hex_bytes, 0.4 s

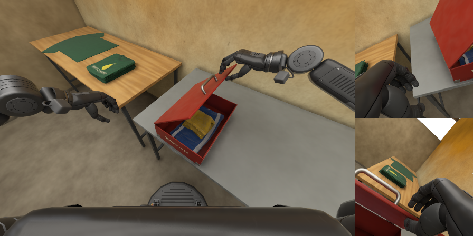R 197 280 439, -43 84 32, -67 -54 51, 21, tips 15 28 124, 21 64 125, 4 64 126, -13 65 121, -27 67 109. L -256 358 285, 20 98 1, -41 9 -91, 32, tips 15 -23 124, 21 -70 126, 4 -70 125, -13 -70 122, -28 -72 110. Base. Head 0 52. Camera 601, 0 80 60, 100 0 0

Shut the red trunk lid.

7FD65685F7627FA7FECEF80E8087FD800800800800800800800800800800800800800800800800800800AA6800800800800800800800800800800800800800800800800800800800800
